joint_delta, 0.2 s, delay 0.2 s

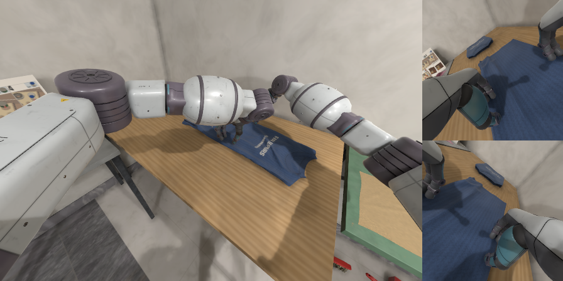R joints 104 42 -58 71 81 -64 -26, 949 -283 36, 5 -3 -100, 70 71 1, 41, tips 21 28 153, 30 89 155, 6 89 155. L joints 128 6 -101 86 63 -102 125, 786 -129 37, 1 1 -100, -71 -71 -1, 40, tips 22 -28 153, 29 -88 155, 6 -89 155. Torso joints 292. Base. Head -4 40. Camera 259 -6 471, 76 -5 -64, -7 -100 0

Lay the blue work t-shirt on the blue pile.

R489498500497497510495501t500500500i500500500m500500500 L487499497497489504503501t500500500i500500500m500500500 B500500500
